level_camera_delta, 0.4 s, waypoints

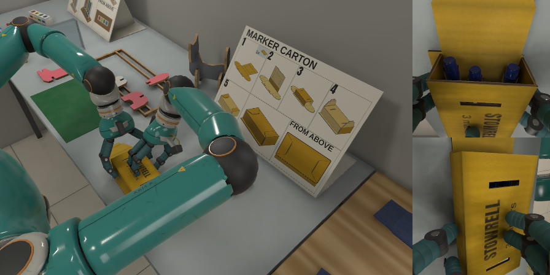R -164 670 563, -42 88 -23, -68 -47 -56, 49, tips 0 -33 145, 12 33 146, -12 32 147. L -213 683 589, 21 92 -32, 82 0 57, 89, tips 0 54 146, 12 -53 147, -12 -52 147. Base. Camera 712, -1 71 71, 100 1 0

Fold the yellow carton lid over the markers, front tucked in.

R503478502502500499495t500501500i500492500m500500500 L500500501500500500501t500500500i500501500m500500500 B500500500
